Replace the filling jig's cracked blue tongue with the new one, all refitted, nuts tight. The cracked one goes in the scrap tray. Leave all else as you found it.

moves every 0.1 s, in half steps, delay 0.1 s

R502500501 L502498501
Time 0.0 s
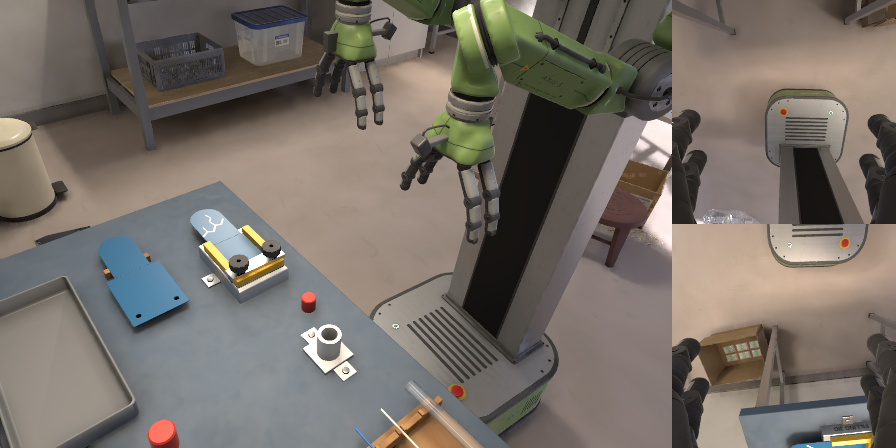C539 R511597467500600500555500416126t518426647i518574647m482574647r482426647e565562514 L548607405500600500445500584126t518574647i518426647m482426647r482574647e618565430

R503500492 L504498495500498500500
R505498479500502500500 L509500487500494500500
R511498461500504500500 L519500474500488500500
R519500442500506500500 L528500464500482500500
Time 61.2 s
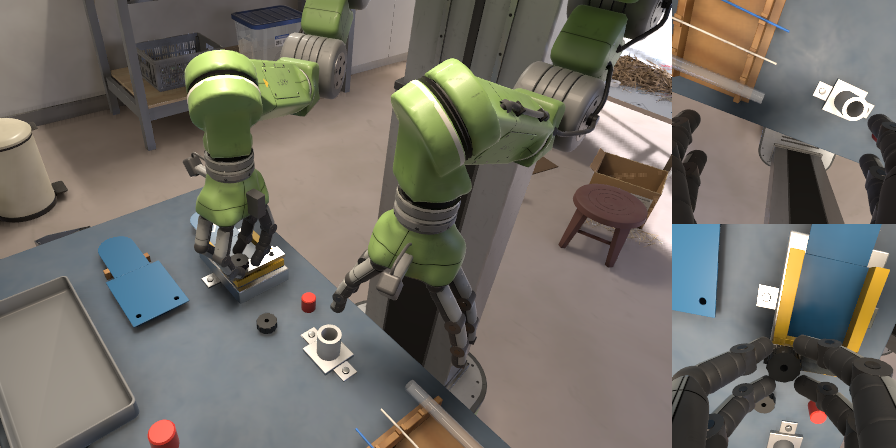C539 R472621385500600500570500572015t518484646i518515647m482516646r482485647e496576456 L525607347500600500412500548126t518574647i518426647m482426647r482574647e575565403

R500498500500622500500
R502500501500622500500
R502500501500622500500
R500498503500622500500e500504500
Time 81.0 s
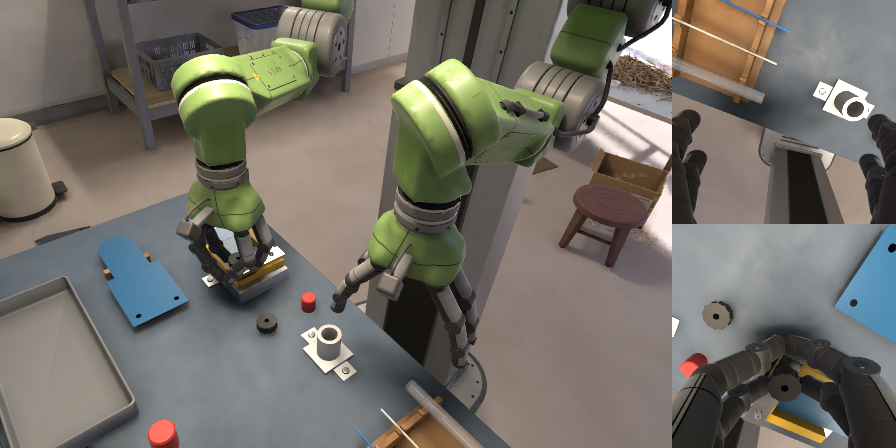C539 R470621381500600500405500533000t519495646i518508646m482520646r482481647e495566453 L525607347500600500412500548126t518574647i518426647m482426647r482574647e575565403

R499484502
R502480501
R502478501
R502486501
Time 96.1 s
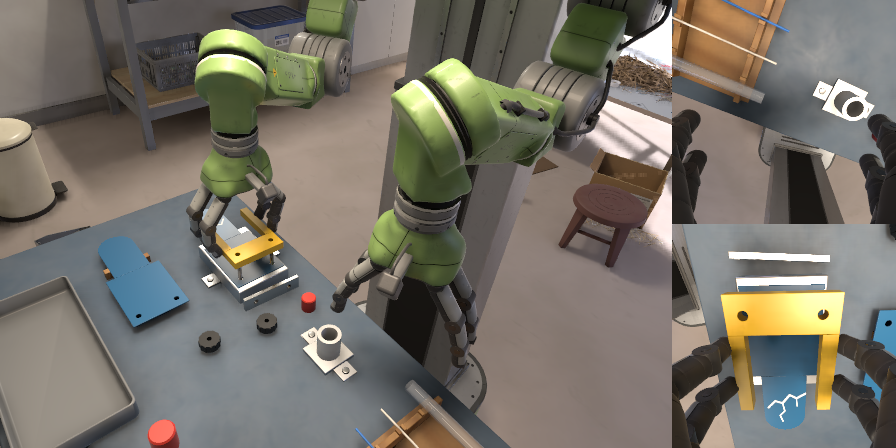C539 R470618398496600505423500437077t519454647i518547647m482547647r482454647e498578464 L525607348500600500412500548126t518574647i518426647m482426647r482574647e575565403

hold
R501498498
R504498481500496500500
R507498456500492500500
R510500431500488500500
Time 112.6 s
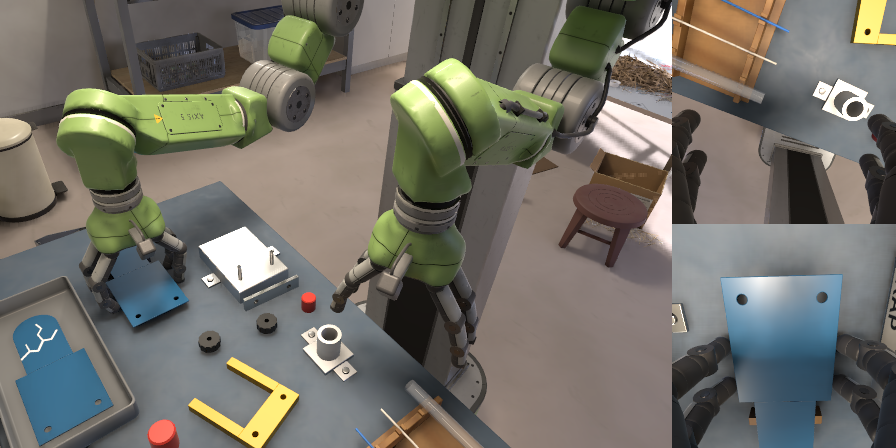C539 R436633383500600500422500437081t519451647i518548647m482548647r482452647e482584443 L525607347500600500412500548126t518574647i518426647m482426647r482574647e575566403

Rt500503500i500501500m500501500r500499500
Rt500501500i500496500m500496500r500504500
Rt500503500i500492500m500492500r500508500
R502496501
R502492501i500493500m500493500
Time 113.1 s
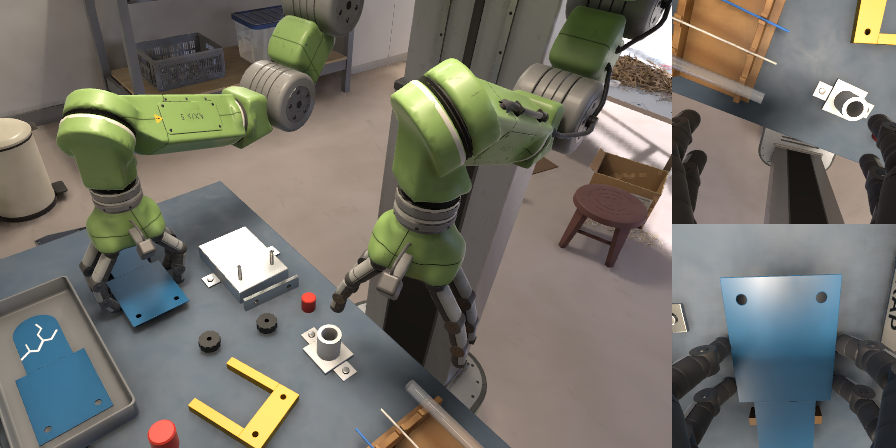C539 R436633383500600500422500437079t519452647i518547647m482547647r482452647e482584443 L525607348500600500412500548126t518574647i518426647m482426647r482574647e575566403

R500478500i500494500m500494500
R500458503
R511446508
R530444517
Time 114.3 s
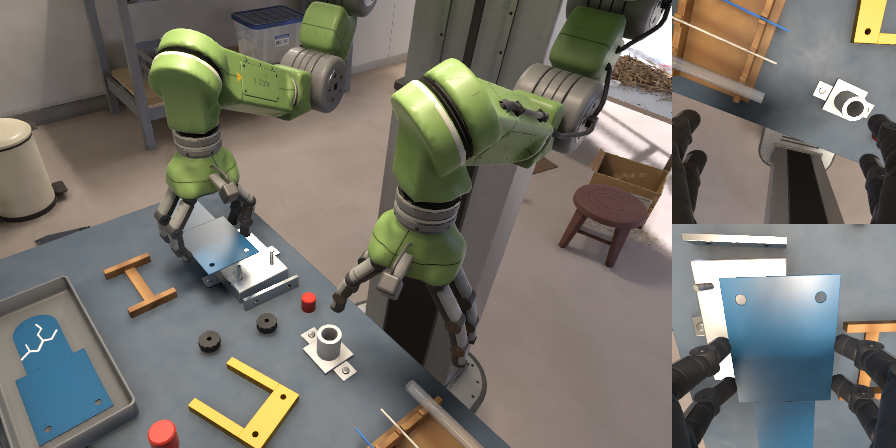C539 R462619396499600499423499437079t519452647i518546647m482547647r482452647e496584461 L525607348500600500412500548126t518574647i518426647m482426647r482574647e575566402

R527514514
R511506505
hold
hold
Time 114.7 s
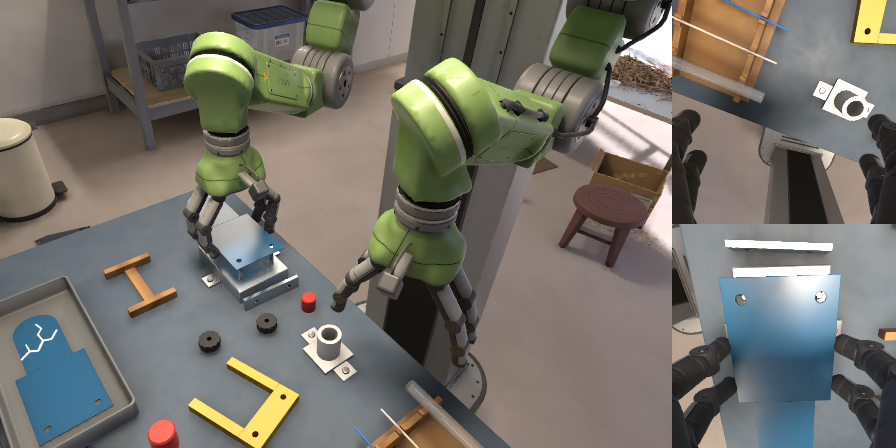C539 R469621400500600500422500437079t519452647i518546647m482547647r482452647e499585466 L525607348500600500412500548126t518574647i518426647m482426647r482574647e575566402

hold
hold
R502500501
R500502500
R500504500
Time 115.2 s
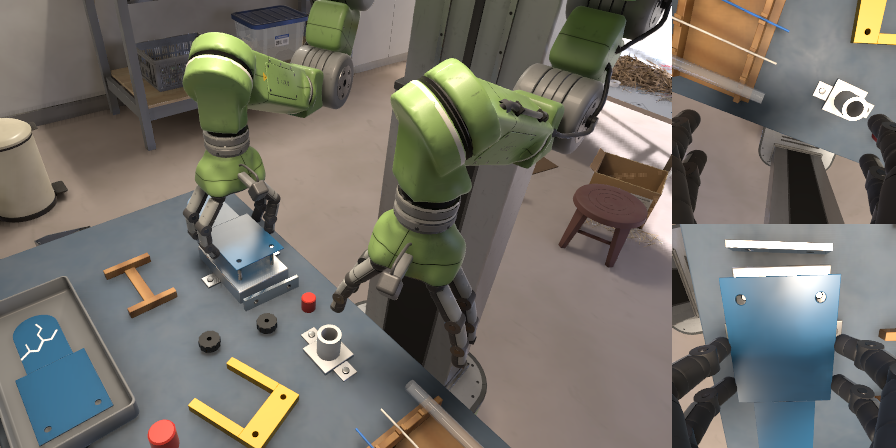C539 R469621400500600500422500437079t519452647i518546647m482547647r482452647e499585466 L525607348500600500412500548126t518574647i518426647m482426647r482574647e575566402

R500504500
R502506501
R502510501
R502512501
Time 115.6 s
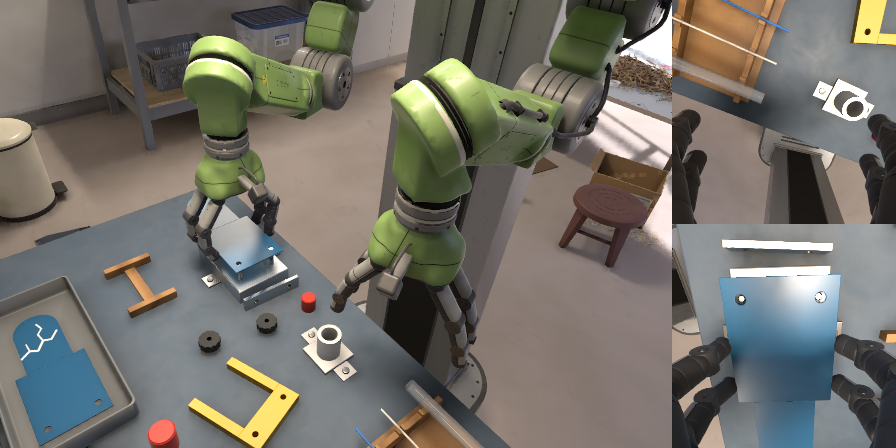C539 R468623400500600500422500437079t519452647i518546647m482547647r482452647e499586466 L525607348500600500412500548126t518574647i518426647m482426647r482574647e575566402

R502512501
R502514501
R502516501
R500518503
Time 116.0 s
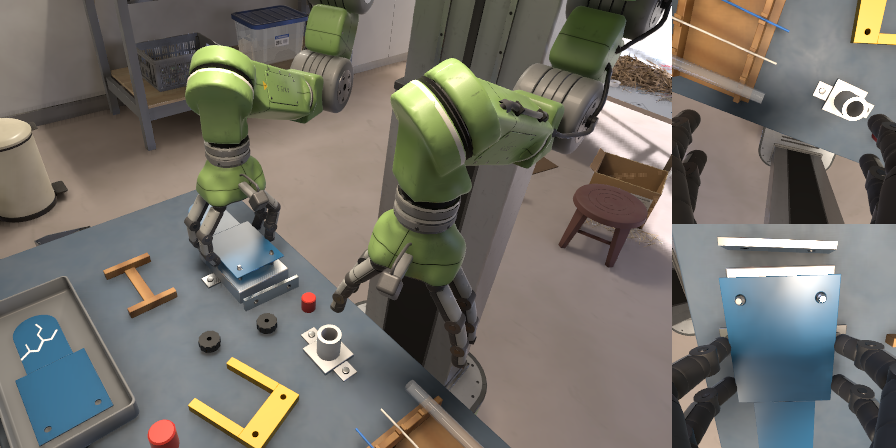C539 R469626400500600500422500437079t519452647i518546647m482547647r482452647e499587466 L525607348500600500412500548126t518574647i518426647m482426647r482574647e575566402

R500516503
hold
hold
R502500501
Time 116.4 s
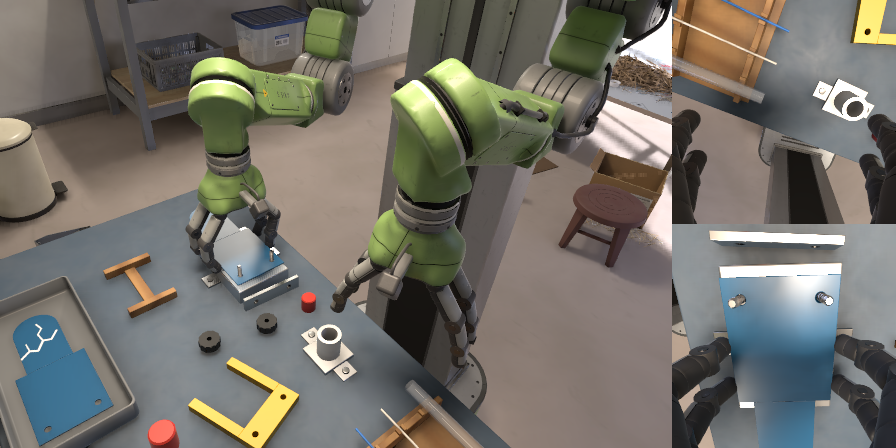C539 R468629400500600500423500437079t519452647i518546647m482547647r482452647e499588467 L525607348500600500412500548126t518574647i518426647m482426647r482574647e575566402

hold
Ri500496500m500495500r500506500
Rt500501500i500499500m500498500r500502500
Rt500499500i500501500m500501500r500499500
Rt500498500i500501500m500501500r500499500
Rt500498500i500502500m500502500r500498500
Rt500497500i500503500m500503500r500497500
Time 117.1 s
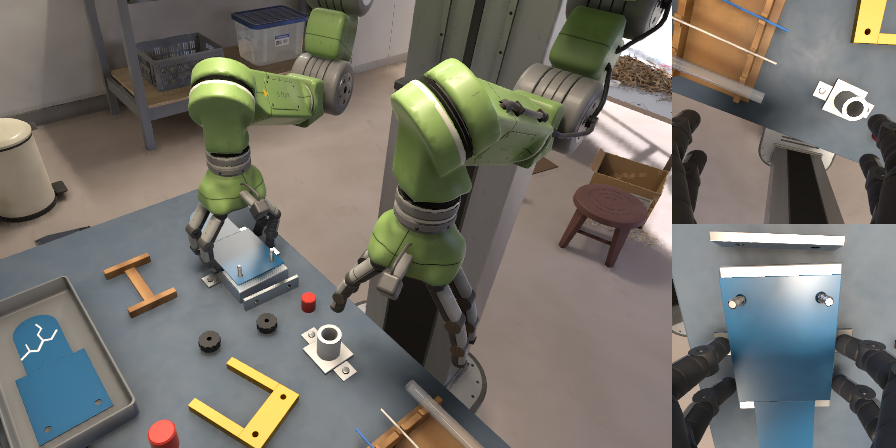C539 R469629400500600500422500437081t519450647i518548647m482548647r482451647e499589467 L525607348500600500412500548126t518574647i518426647m482426647r482574647e575566402

Rt500495500i500507500m500507500r500494500
Rt500490500i500511500m500511500r500490500
Rt500491500i500511500m500511500r500490500
hold
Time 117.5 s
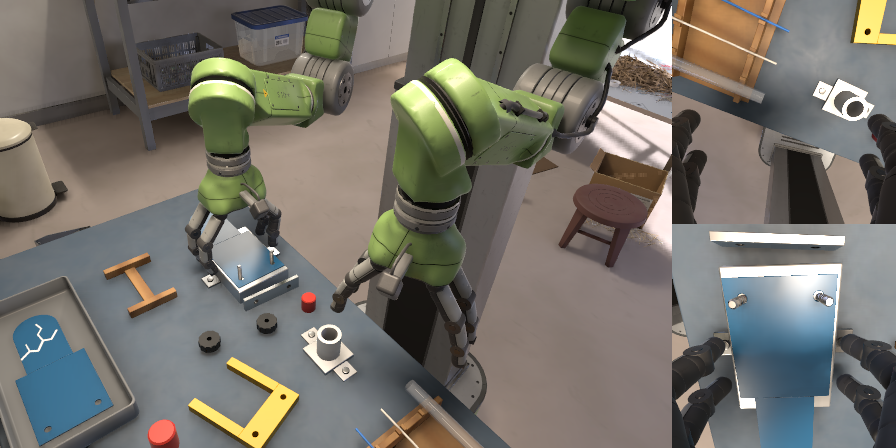C539 R469629400500600500422500437095t519444647i518555647m482555647r482445647e499589467 L525607348500600500412500548126t518574647i518426647m482426647r482574647e575566402

hold
hold
hold
hold
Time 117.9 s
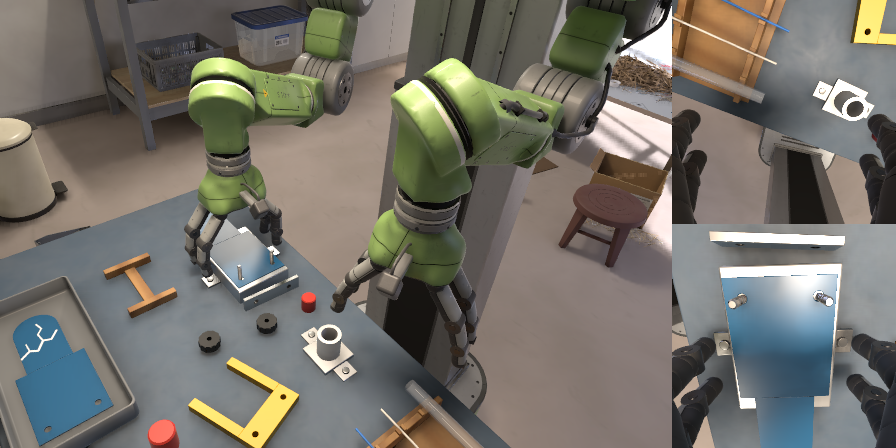C539 R469629400500600500422500437107t519439647i518562647m482562647r482438647e499589467 L525607348500600500412500548126t518574647i518426647m482426647r482574647e575566402

hold
R502492501
R500480500
R503460492500498500500
R505446479500496500500
R510458445500490500500
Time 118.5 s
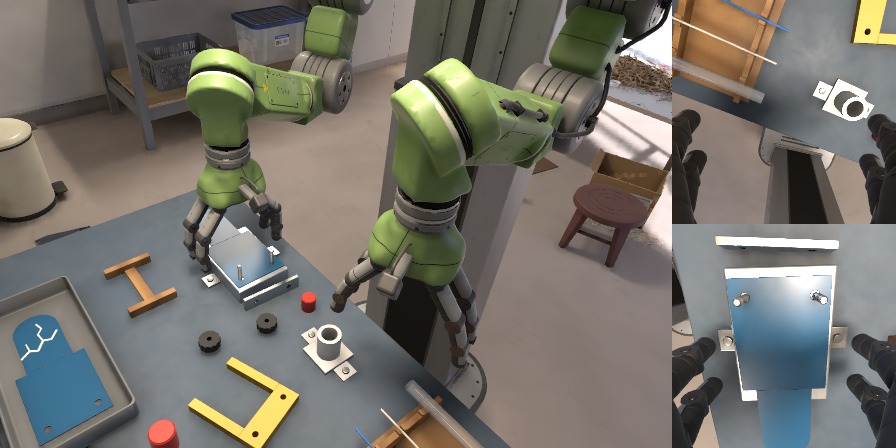C539 R469625399500600500423500436107t519439647i518562647m482562647r482438647e499587465 L525607348500600500412500548126t518574647i518426647m482426647r482574647e575566402

R516478413500486500500
R520492394500484500500
R519496391500482500500
R519498391498482499500
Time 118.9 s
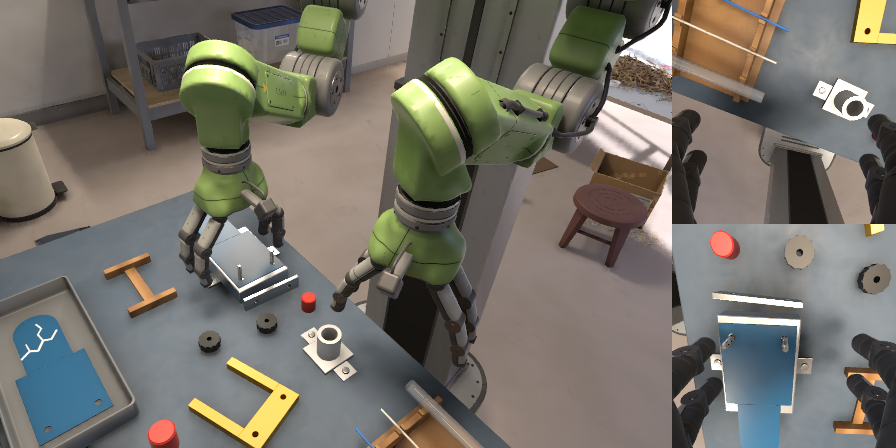C539 R471619383500600500429500430107t519439647i518562647m482562647r482438647e494583451 L525607348500600500412500548126t518574647i518426647m482426647r482574647e575566403

R521498392497482500500
R520498394497482500500
R520498394497482500500
R519498391497482500500
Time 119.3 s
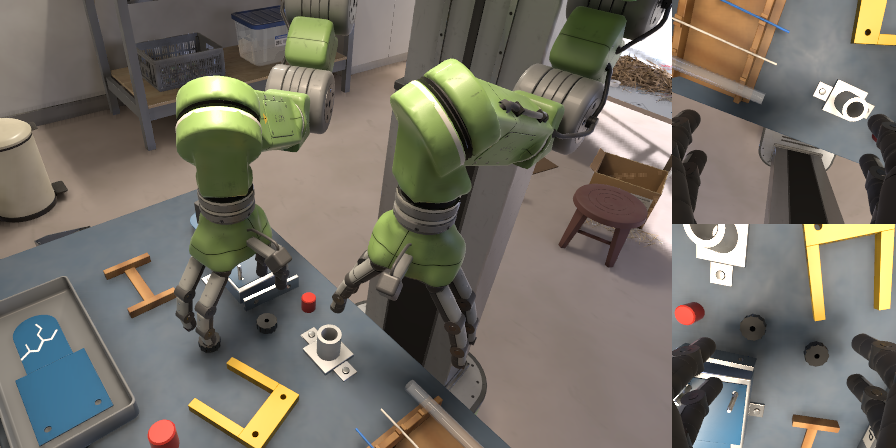C539 R475619360500600501439501421107t519439647i518562647m482562647r482438647e491580431 L525607347500600500412500548126t518574647i518426647m482426647r482574647e575566403

R519504398496482499500
R514520426496488499500
R508536461496494499500
R502528487
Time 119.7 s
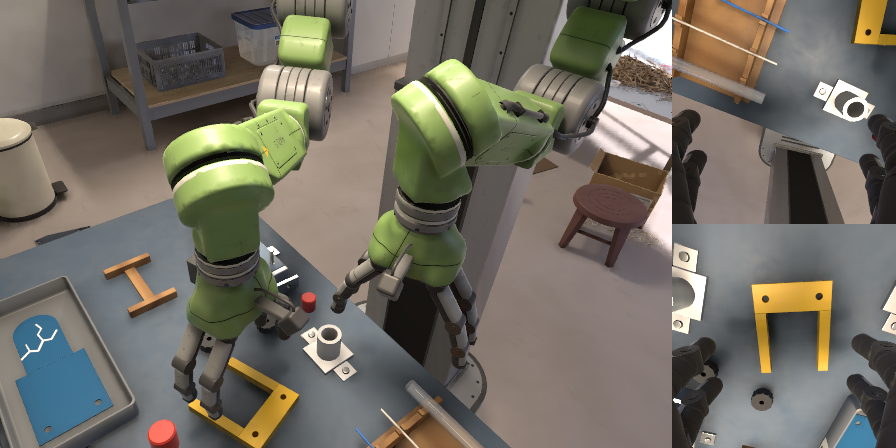C539 R479621339500600501448501414107t519439647i518562647m482562647r482438647e491573414 L525607347500600500412500548126t518574647i518426647m482426647r482574647e575566403

hold
Re499480502
R499500504500500500500
hold
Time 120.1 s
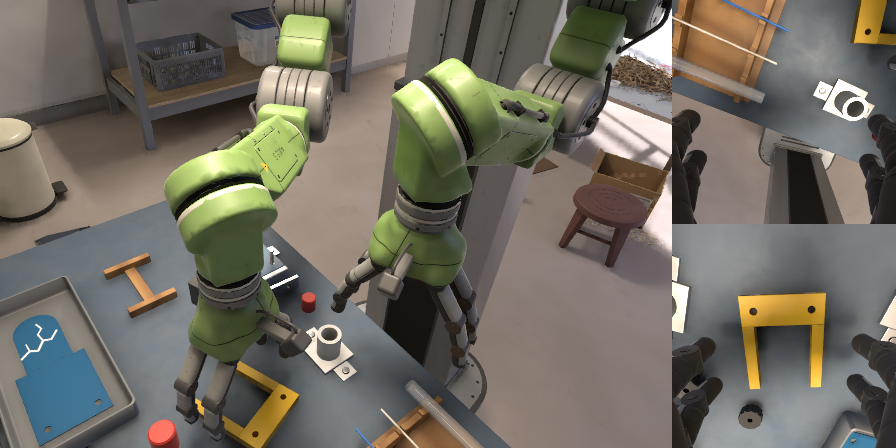C539 R480624337500600500449500414107t519439647i518562647m482562647r482438647e491574413 L525607348500600500412500548126t518574647i518426647m482426647r482574647e575566403

hold
hold
hold
hold
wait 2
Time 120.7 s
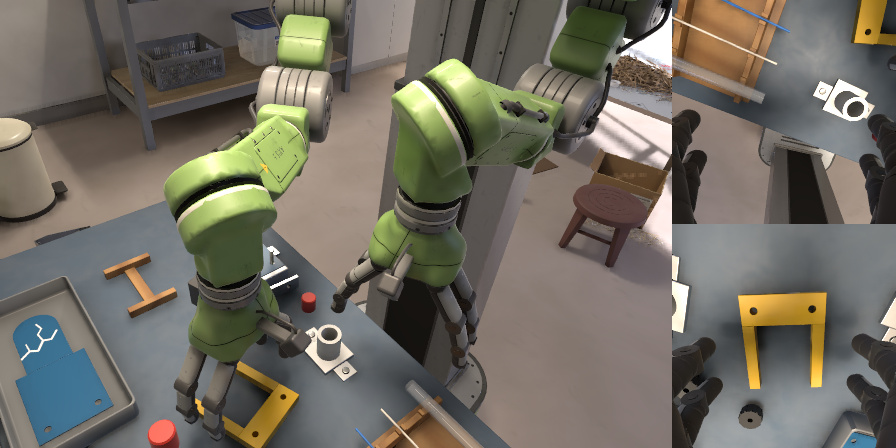C539 R479624338500600500449500414107t519439647i518562647m482562647r482438647e491574413 L525607347500600500412500548126t518574647i518426647m482426647r482574647e575566403

R498524503500498500500t500506500i500496500m500496500r500504500
R498548503
R499550502t500505500i500496500m500496500r500505500
R500534500i500496500m500496500r500504500
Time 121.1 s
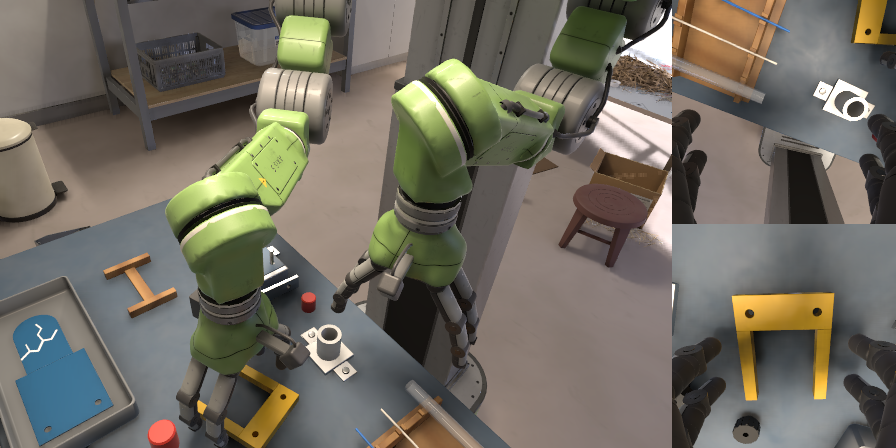C539 R479631338500600501450501413099t519444647i518558647m482558647r482442647e491574413 L525607347500600500412500548126t518574647i518426647m482426647r482574647e575566403

R500520503
Rt500499500i500497500m500497500r500504500
Rt500502501i500493501m500493501r500508501
Rt500503501i500492501m500492501r500508501
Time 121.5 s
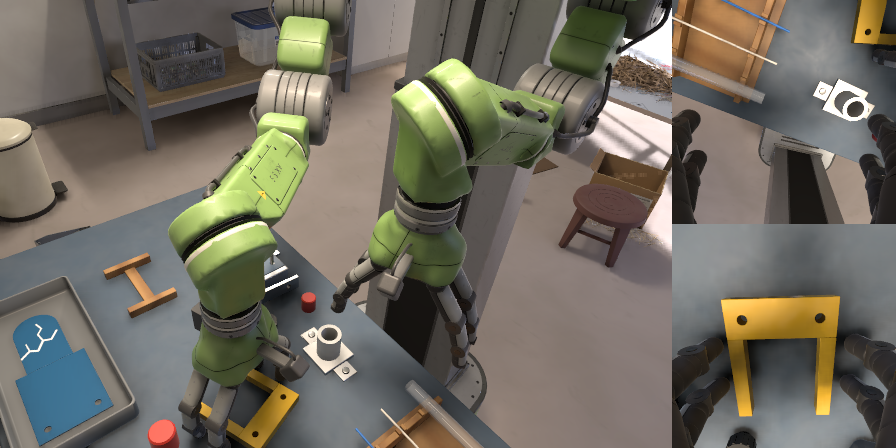C539 R479634337500600500450500414095t519444647i518555647m482555647r482445647e491575414 L525607347500600500412500548126t518574647i518426647m482426647r482574647e575566403

Rt500506500i500490500m500490500r500510500
Rt500510500i500486500m500486500r500515500
Rt500512499i500483499m500483499r500517499
Rt500511499i500483499m500483499r500518499
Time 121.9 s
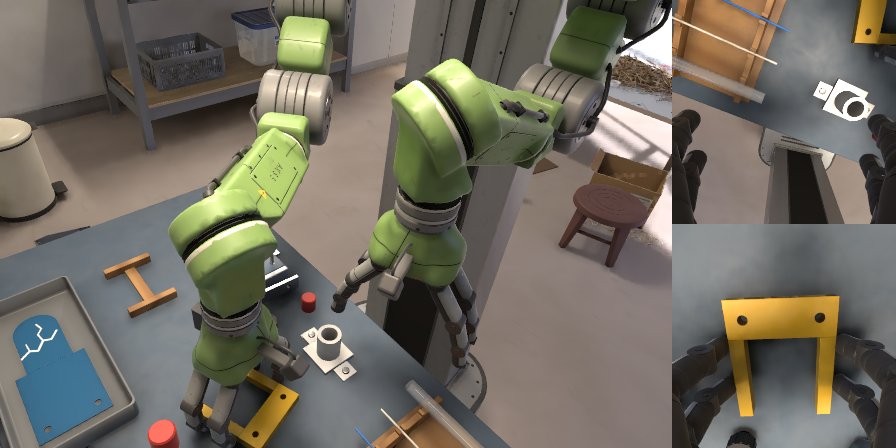C539 R479634337500600500450500414079t519452647i518546647m482547647r482452647e491575414 L525607347500600500412500548126t518574647i518426647m482426647r482574647e575566403

Rr500518498
R501498506
R499490504
R500468503r500517499
R500442503
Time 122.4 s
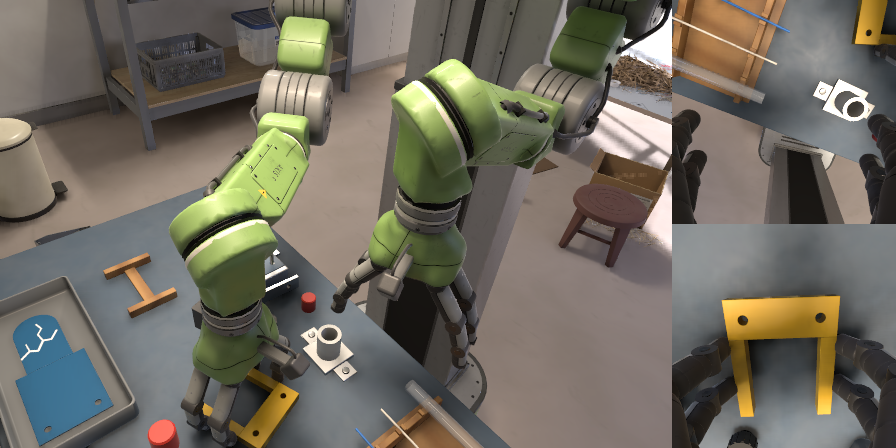C539 R479633338500600500450500413077t519453647i518546647m482546647r482454647e491575414 L525607347500600500412500548126t518574647i518426647m482426647r482574647e575566403

R498428516500502500500
R497424532500504500500
R492450563500510500500
R486478588500516500500
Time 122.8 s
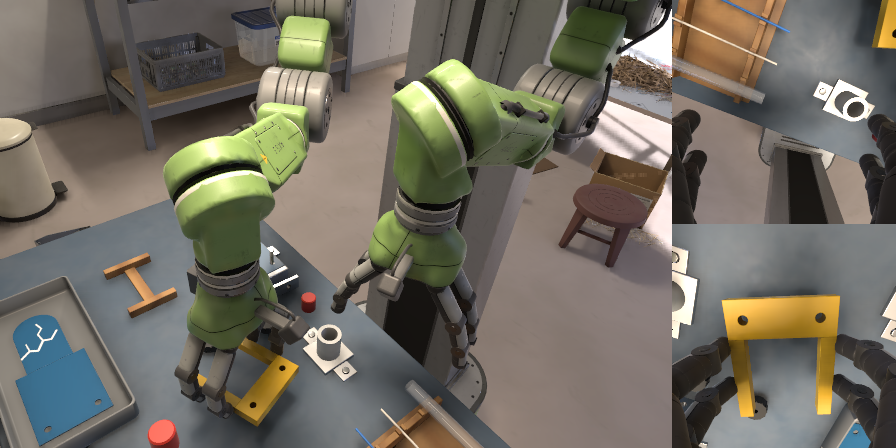C539 R479619342500600499448499415077t519453647i518546647m482546647r482453647e491576418 L525607347500600500412500548126t518574647i518426647m482426647r482574647e575566403

R485496603503518500500
R487498604503518500500
R484500604503518500500
R484502604503518500500
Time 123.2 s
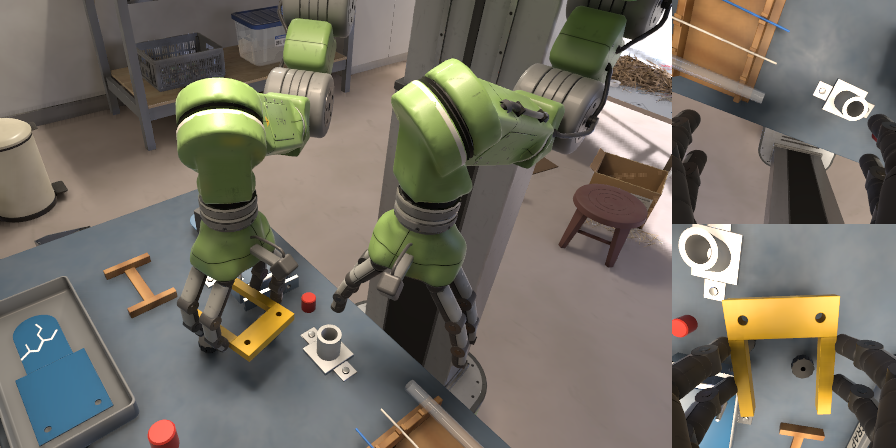C539 R476618360500600499439499421077t519453647i518546647m482546647r482453647e491581431 L525607348500600500412500548126t518574647i518426647m482426647r482574647e575566403

R485502603503518500500
R485500603502518501500
R486500601502516501500
R487502594502516501500
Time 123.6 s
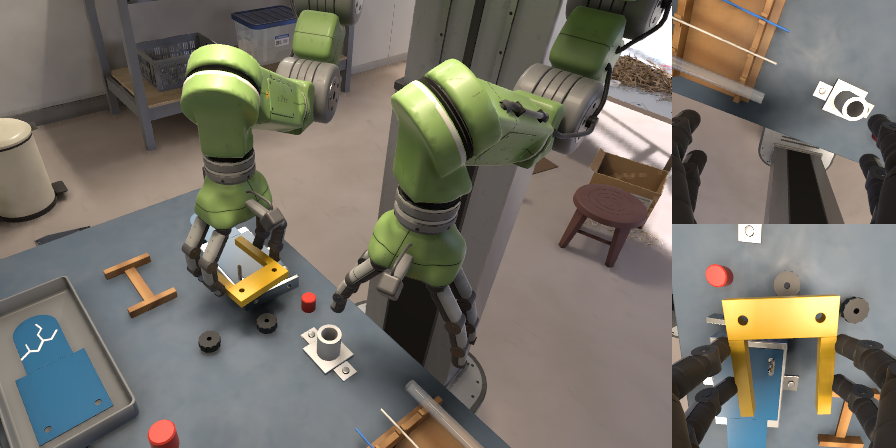C539 R473617384500600499428499430077t519453647i518546647m482546647r482453647e495584455 L525607347500600500412500548126t518574647i518426647m482426647r482574647e575566403

R490510572503512500500
R493516547503508500500
R498512523
R500504507
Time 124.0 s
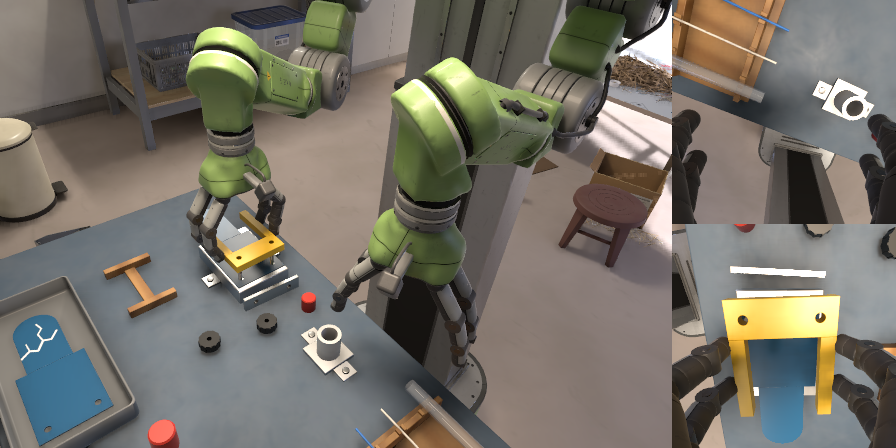C539 R471619396500600499423500436077t519453647i518546647m482546647r482453647e498585463 L525607348500600500412500548126t518574647i518426647m482426647r482574647e575566402

hold
hold
hold
hold
hold
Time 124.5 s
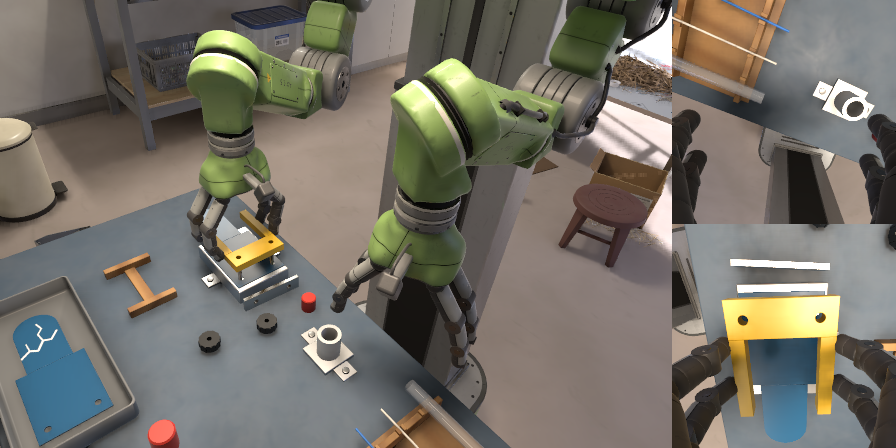C539 R471620397500600500423500436077t519453647i518546647m482546647r482453647e498585464 L525607348500600500412500548126t518574647i518426647m482426647r482574647e575566402

R502500501
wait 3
R502500501500502500500
R502500501500504500500
hold
R500500500
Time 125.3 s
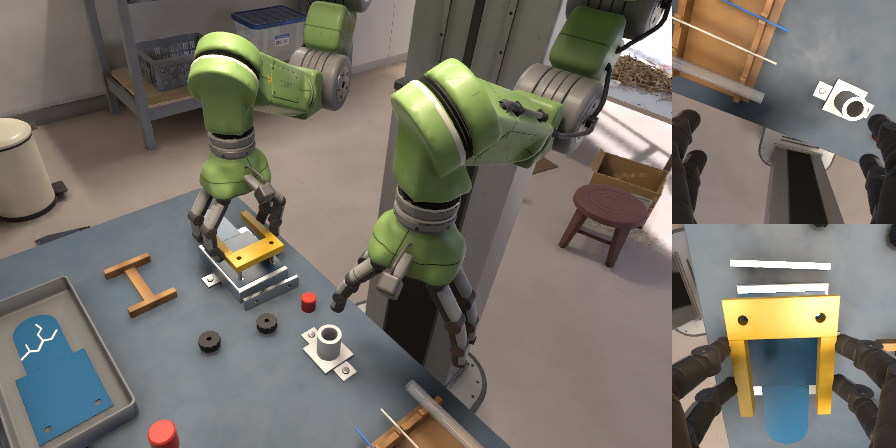C539 R471620397500600500422500437077t519453647i518546647m482546647r482453647e498585463 L525607348500600500412500548126t518574647i518426647m482426647r482574647e575566402

R500504500e502498504
R502508501e503498507
R502510501e503502507
R502512501e503504507
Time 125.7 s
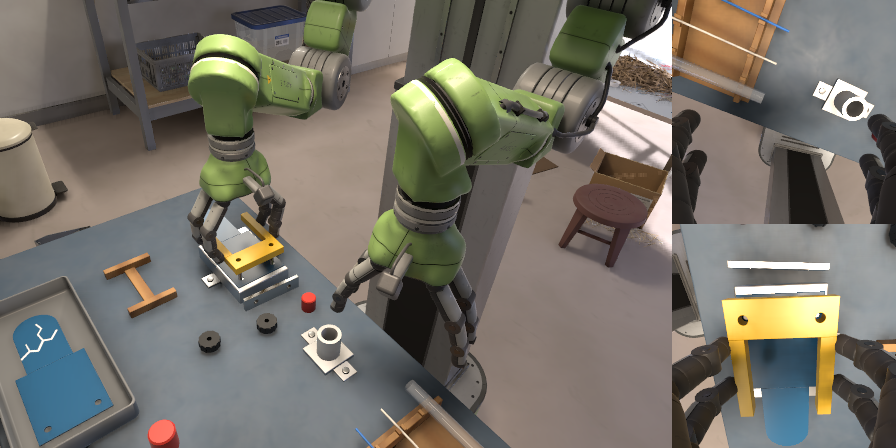C539 R471621397500600500422500437077t519453647i518546647m482546647r482453647e498585464 L525607347500600500412500548126t518574647i518426647m482426647r482574647e575566403

R499514502e501504506
R500518503
R502520501
R502518501497500500500
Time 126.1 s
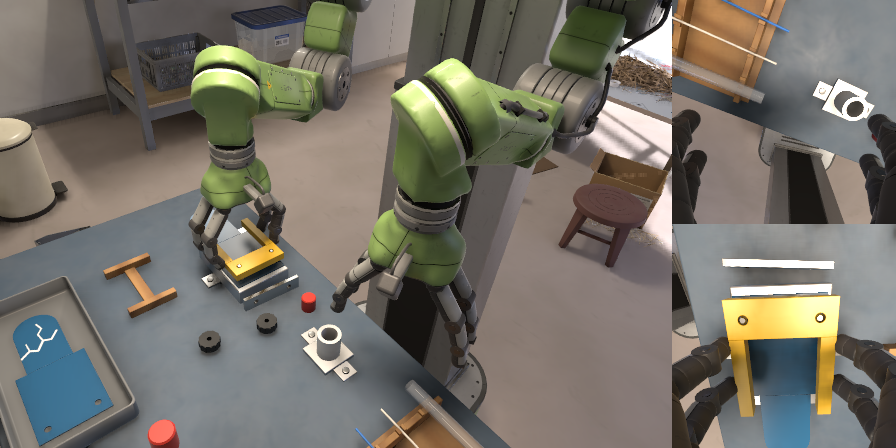C539 R471625397500600501422501437077t519453647i518546647m482546647r482453647e498586465 L525607348500600500412500548126t518574647i518426647m482426647r482574647e575566403

R502512501
hold
hold
hold
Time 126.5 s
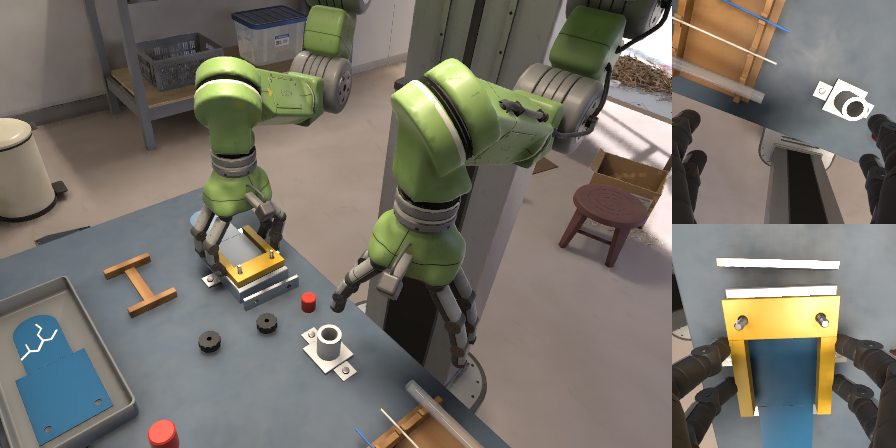C539 R471627397500600499422500437077t519453647i518546647m482546647r482453647e499587465 L525607348500600500412500548126t518574647i518426647m482426647r482574647e575566402

Rt500505500i500492500m500491500r500509500
Rt501500500i500500501m500500501r500500501
Rt500499500i500501500m500501500r500499500
Rt500498500i500501500m500501500r500499500
Rt500498500i500502500m500502500r500498500
Rt500497500i500502500m500503500r500498500
Rt500495500i500505500m500505500r500495500
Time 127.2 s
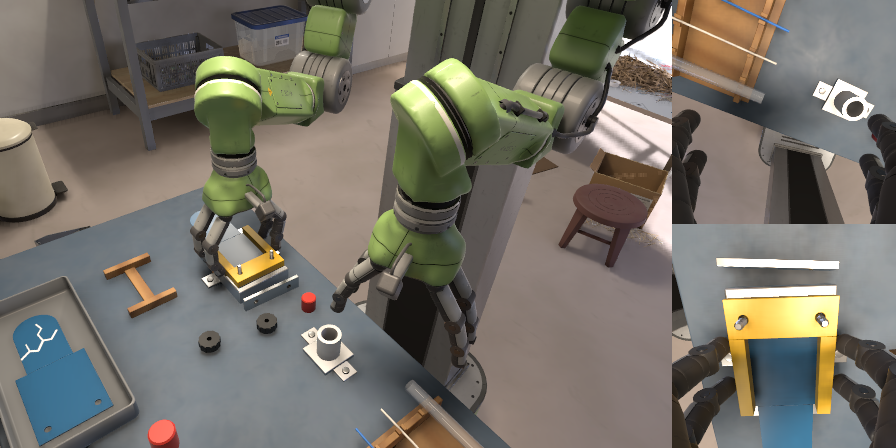C539 R471627397500600499422500437082t519450647i518548647m482549647r482451647e499587465 L525607348500600500412500548126t518574647i518426647m482426647r482574647e575566402

Ri500505499m500504499
hold
hold
R499496502
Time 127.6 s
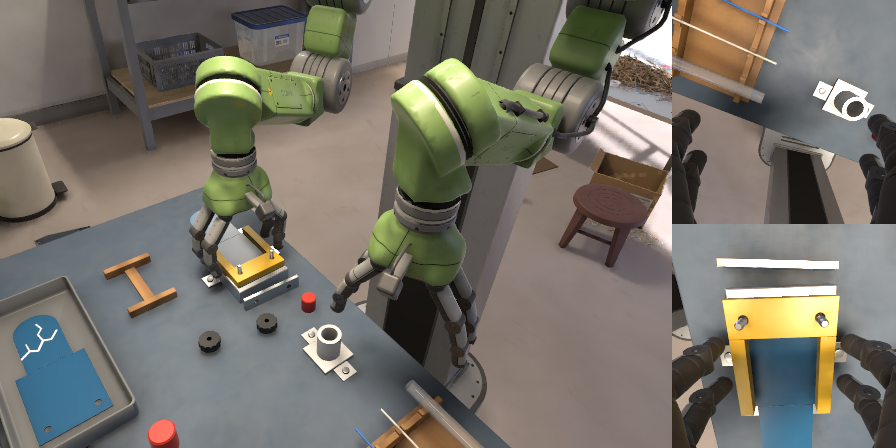C539 R471627397500600499422500437092t519446647i518553647m482553647r482447647e499587465 L525607348500600500412500548126t518574647i518426647m482426647r482574647e575566402

R499488502
R502472501
R503454502
R502456501
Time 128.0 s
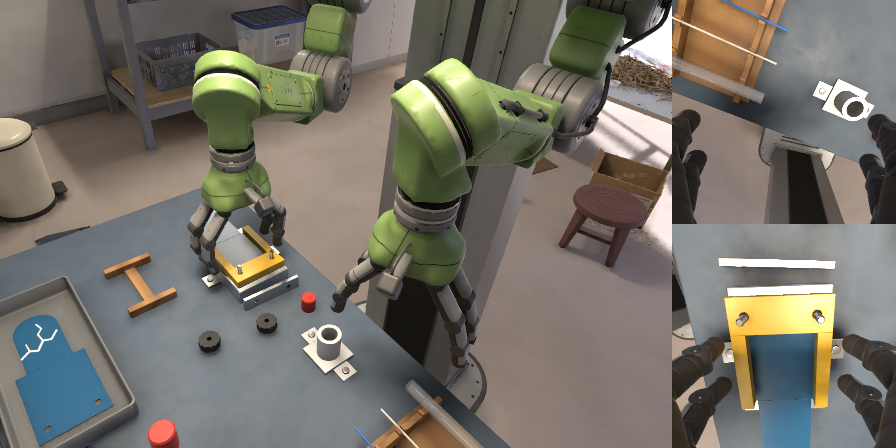C539 R471624397500600499422500437092t519446647i518554647m482553647r482446647e498586465 L525607348500600500412500548126t518574647i518426647m482426647r482574647e575566402

R502476501
hold
Re500488500
hold
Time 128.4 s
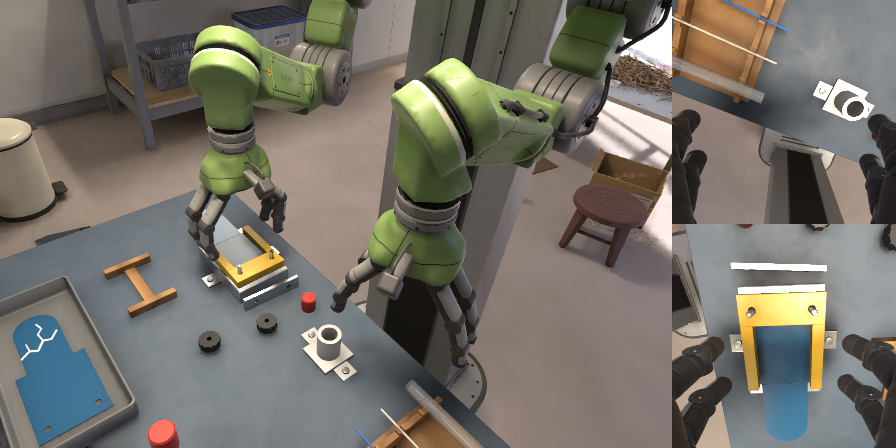C539 R471619397500600499422500437092t519446647i518554647m482554647r482446647e498583464 L525607348500600500412500548126t518574647i518426647m482426647r482574647e575566402

hold
hold
R503500500496474495500t500496500i500505500m500505500r500495500
R506498495491444489500t500490500i500510500m500510500r500490500
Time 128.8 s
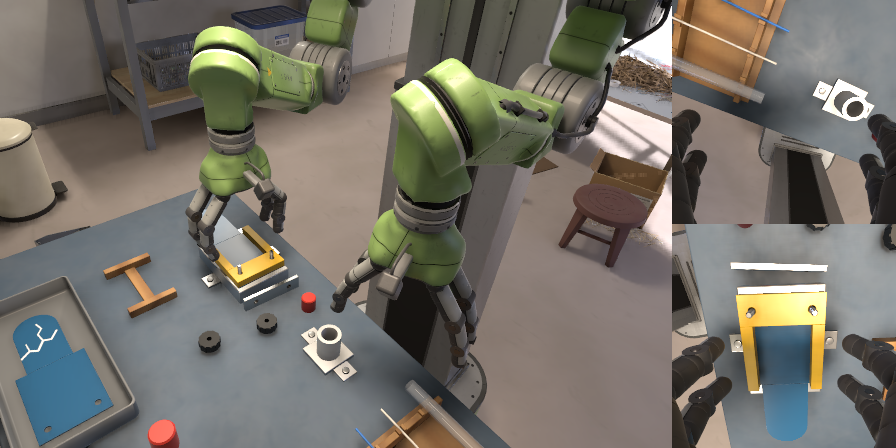C539 R471619397500600499422500437092t519446647i518554647m482554647r482446647e498582464 L525607348500600500412500548126t518574647i518426647m482426647r482574647e575566402

R510498490491418486500
R511498488491404486500m500506500
R513498485494396484500
R512498484497394483500
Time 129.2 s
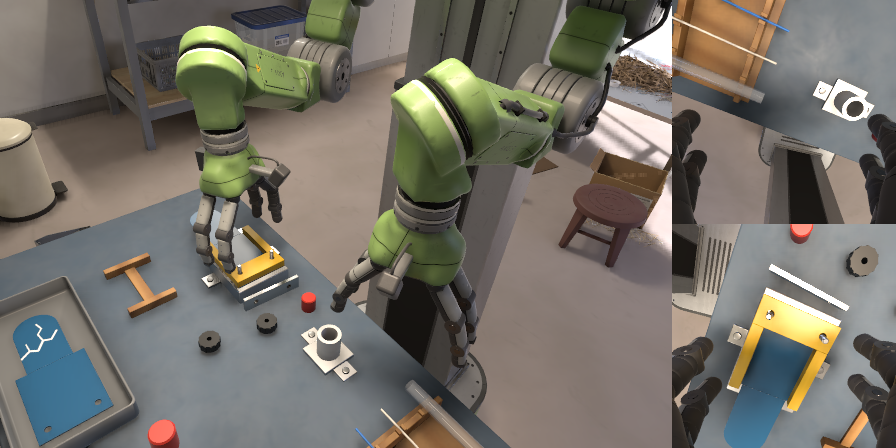C539 R473619395511599497465501406111t519436647i518563647m482563647r482437647e497580463 L525607348500600500412500548126t518574647i518426647m482426647r482574647e575566402

R512498484501394481500
R514498483504394481500
R514498483507394483500
R514498483509394487500
